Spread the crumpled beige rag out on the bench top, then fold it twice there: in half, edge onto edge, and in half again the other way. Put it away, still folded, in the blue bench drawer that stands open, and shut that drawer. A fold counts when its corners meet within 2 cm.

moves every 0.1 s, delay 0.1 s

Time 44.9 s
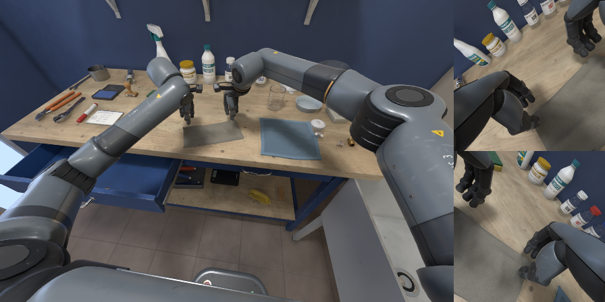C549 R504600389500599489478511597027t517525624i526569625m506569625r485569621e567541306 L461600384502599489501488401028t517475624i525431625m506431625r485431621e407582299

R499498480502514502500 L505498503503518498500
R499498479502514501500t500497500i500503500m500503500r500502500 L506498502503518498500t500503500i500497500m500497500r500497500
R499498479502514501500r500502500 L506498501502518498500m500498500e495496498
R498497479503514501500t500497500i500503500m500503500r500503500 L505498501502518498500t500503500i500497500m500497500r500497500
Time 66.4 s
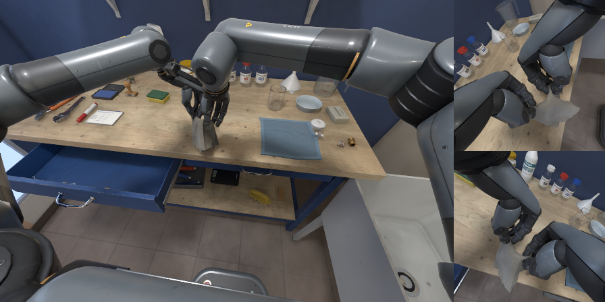C549 R485582355475596484526523594000t518542621i524557624m506558623r487553621e572525302 L471583363497596471426478436000t517458622i524442624m506442623r487445621e393538297

R493502481493483502500 L489502472497482503500i500506498e484487475
R492503481494484501500 L489504471497482502500t501493498r500501500e485489474
R492509479494484501500 L488509470496483502500m500502500e486490473
R492517479495485501500 L489518471496485502500
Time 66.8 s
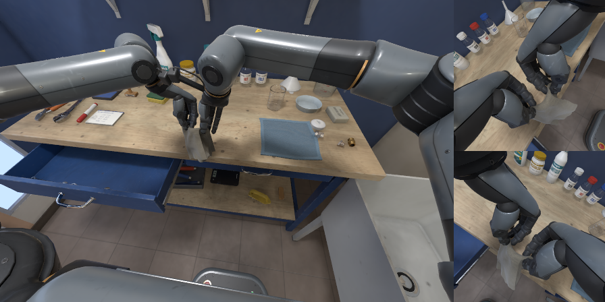C549 R482583346477593471501530595000t518542621i524557624m506558623r487553621e576528302 L467584350503594466447473420000t517457622i524443624m506442624r487446621e386533286

R495531481496490500500 L492531478497490501500i499507498m500503499r500501500
R497538486498495500500 L495538485498495500500t502492497
R499532491 L497533492499498500500
R500521495 L499521496r500501500
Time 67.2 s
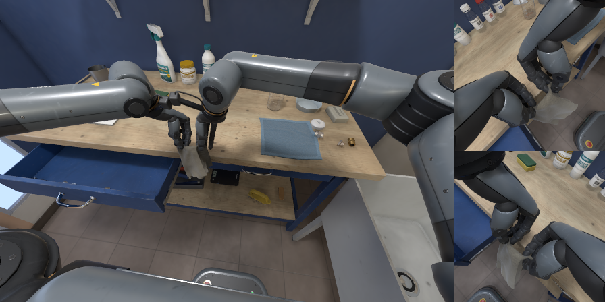C549 R480594338482591463485535593000t518542621i524557624m506558623r487553621e576535303 L463596340507592462460468414000t516457622i524443625m506443624r487447621e382532278

R500509497 L500510497
hold
hold
hold
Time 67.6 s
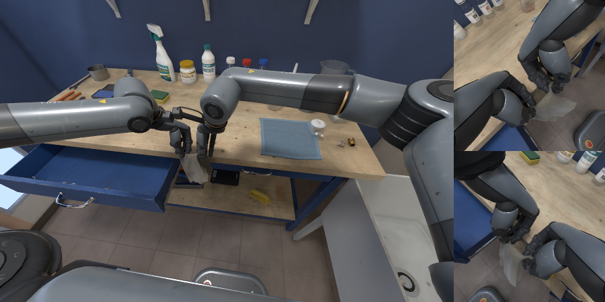C549 R479599336482591463485535592000t518542621i524557624m506558623r487553621e577538303 L463601338507592462461468414000t516457622i524443625m506443624r487448621e381534278

hold
hold
R500500500
hold
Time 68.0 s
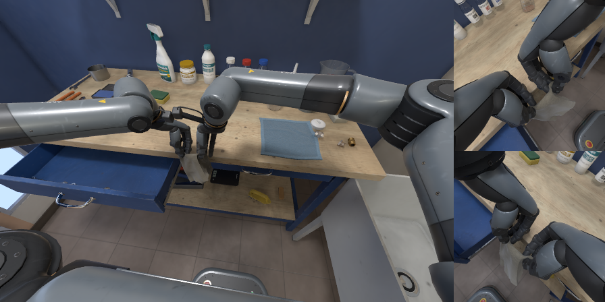C549 R479599336482591463485535592000t518542621i524557624m506558623r487553621e577538303 L463601338507592462461468414000t516457622i524443625m506443624r487448621e381533278

hold
hold
hold
hold
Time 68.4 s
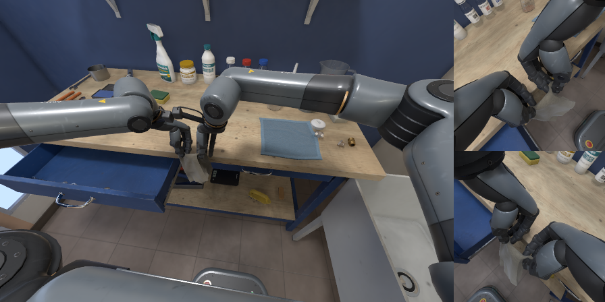C549 R479599336482591463485535592000t518542621i524557624m506558623r487553621e577538303 L463601338507592462461468414000t516457622i524443625m506443624r487448621e381533278

hold
hold
hold
hold
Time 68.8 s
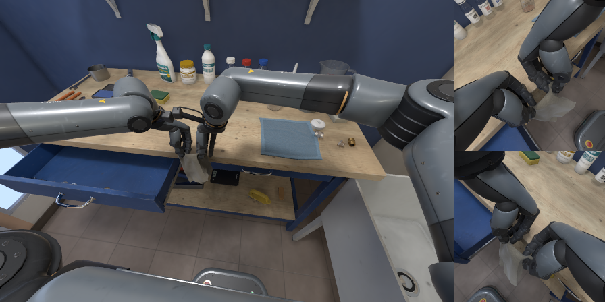C549 R479599336482591463485535592000t518542621i524557624m506558623r487553621e577538303 L463601338507592462461468414000t516457622i524443625m506443624r487448621e381533278

R500500500501502498500 L500500500501503500500
R501501500502505496500 L500499500502506500500
R501502499504507494500 L499499501503509499500
R501502499504509492500 L498499501504511498500
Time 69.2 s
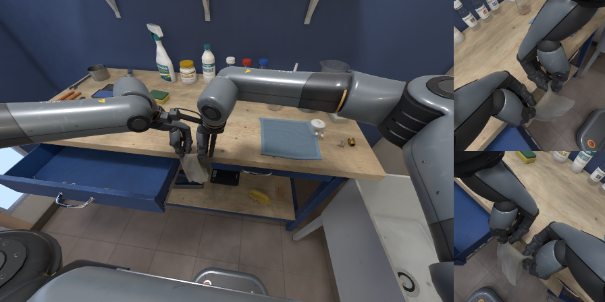C549 R480600336484593466493533594000t518542621i524557624m506558623r487553621e575535304 L463601339505593464453471417000t516457622i524443625m506443624r487448621e381533277

R500502500504509492500 L498499500504511499500
R500502500504508492500 L499499500503509500500
R501502500502507493500 L500499500502507500500
R501502500501505494500 L500499500501504501500
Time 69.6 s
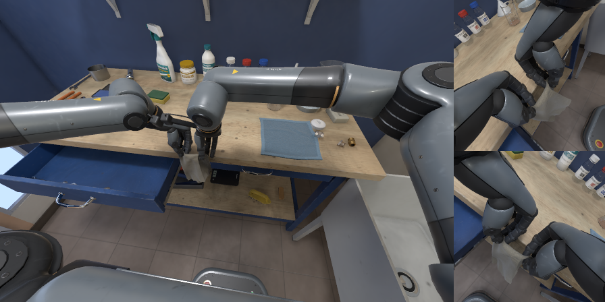C549 R480601337487595472505529596000t518542621i524557624m506558623r487553621e571532304 L462601339504595468441476423000t517457622i524443625m506443624r487448621e381533276

hold
R500501499500501496500 L500499500500500502500
hold
hold
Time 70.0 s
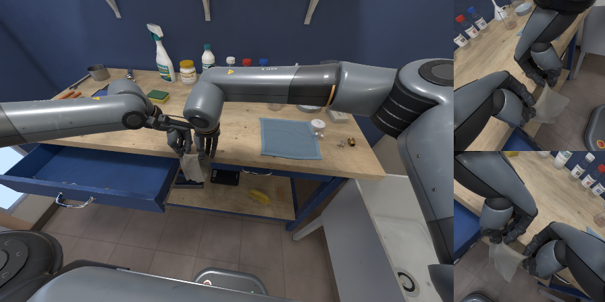C549 R480601337489596473508528596000t518542621i524557624m506558623r487553621e569531304 L462601339504595469438478424000t517457622i524442625m506443624r487448621e381533276

R500501500
hold
hold
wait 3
R502504499506503493500 L498501501502503500500
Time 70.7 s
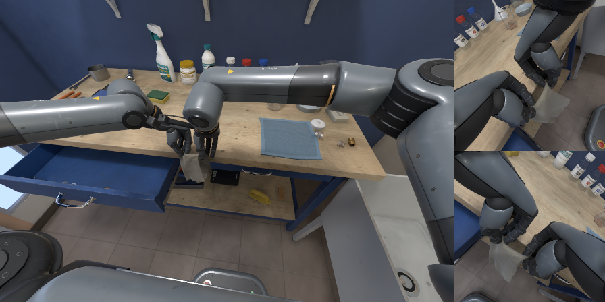C549 R480601337489596473508528596000t518542621i524557624m506558623r487553621e569531304 L462601339504595469438478424000t517457622i524442625m506443624r487448621e381533275

R504505499511505490500 L496503501505506497500
R502503498509504492500 L495503500504504497500
R501501499 L496501500
hold
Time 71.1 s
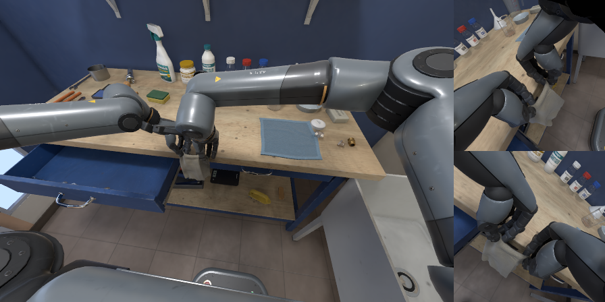C549 R481602337495598483514517597000t518542622i524557624m506558623r487553621e566528305 L462602340507596474433485427000t517457622i525441625m506443624r487448621e380532273

hold
hold
hold
hold
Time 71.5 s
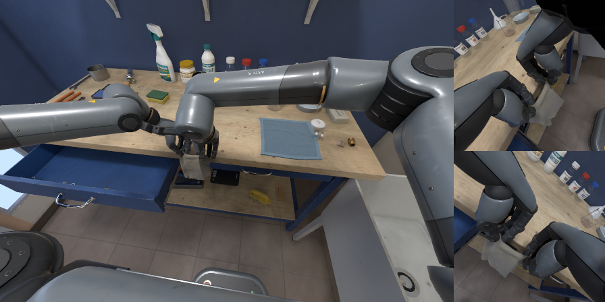C549 R481602337496599483514517597000t518542622i524557624m506558623r487553621e564528304 L461602340506596474433485427000t517456622i525441625m506443624r487448621e380532273

hold
R502500500500500499500
hold
hold
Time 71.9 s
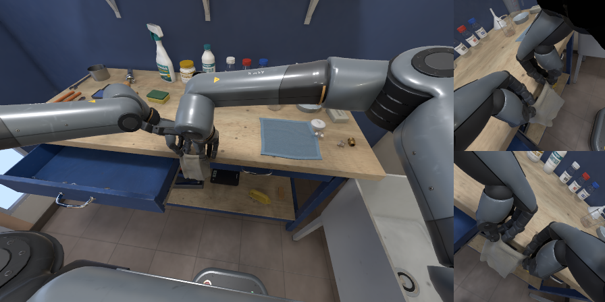C549 R481602337496599483514517597000t518542622i524557624m506558623r487553621e565528304 L462602340507596474433485427000t517456622i525441625m506443624r487448621e380532273

hold
hold
hold
hold
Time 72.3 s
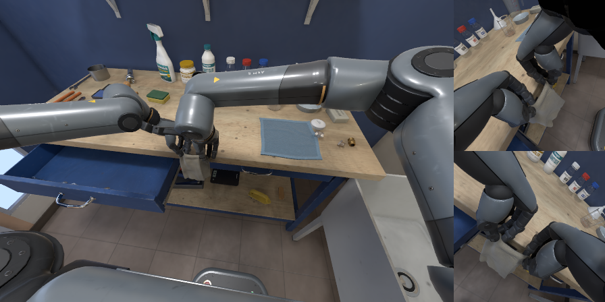C549 R481602337496599483514517597000t518542622i524557624m506558623r487553621e565528304 L462602340507596474433485427000t517456622i525441625m506443624r487448621e380532273

R503507509500500500500 L500509509499500501500
R504513519501499501500 L502516518498501500500
R506512528 L503514528
R506507534 L504507534
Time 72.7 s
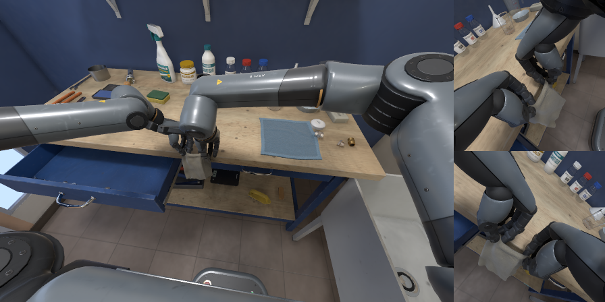C549 R482606342495599484513516598000t518542622i524557624m506558623r487553621e565530305 L462606345507596472432484428000t517456622i525441625m506443624r487448621e381535278

R506503536 L505503536
R506502536500500500500 L504503535e514511525
R506502536499500500500 L504503535
R506502536 L504503536
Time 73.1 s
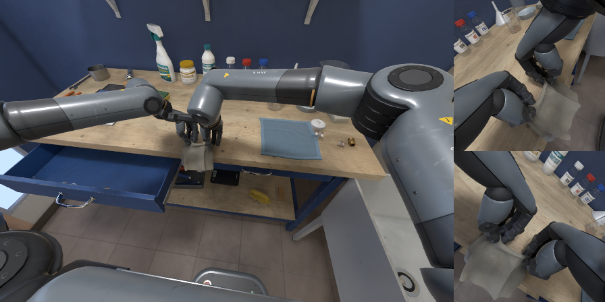C549 R484607357496599483513517598000t518542622i524557624m506558623r487553621e563533306 L465608360507596472432484428000t517456622i525441625m506443624r487448621e386542289

R506502537499500501500 L505503537499500501500
R506502537499500501500 L505503537498500501500
R506502537498500501500 L505503536
R505502536498500500500 L505502534499500500500
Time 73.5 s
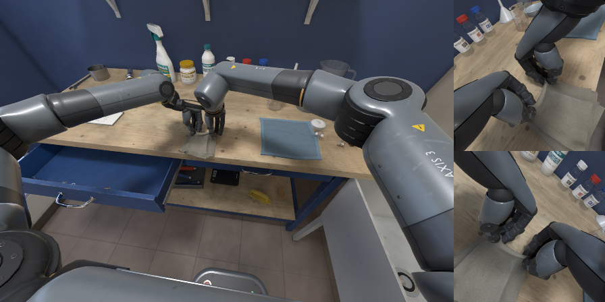C549 R486608372495598481513520597000t518542622i524557624m506558623r487553621e558538307 L467609375506595470432482429000t517456622i525441625m506443624r487448621e395547299

R504502530499500500500 L504502529499500500500
R504501523 L503502522499500501500
R502500512500500501500 L502500512
R501500504
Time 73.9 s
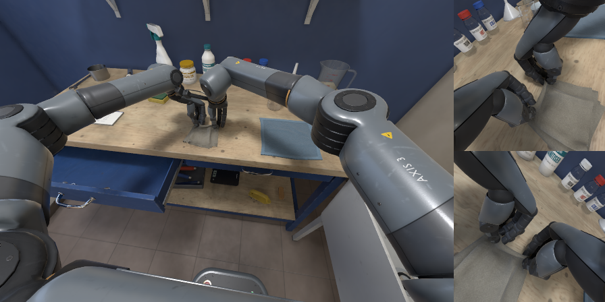C549 R488609384495598479513522597000t518542622i524557624m506558623r487553621e550543307 L468610387506594467432480429000t517456622i525442625m506443624r487448621e405551308

hold
hold
hold
Rt500501499i500498499m500501500r500504500
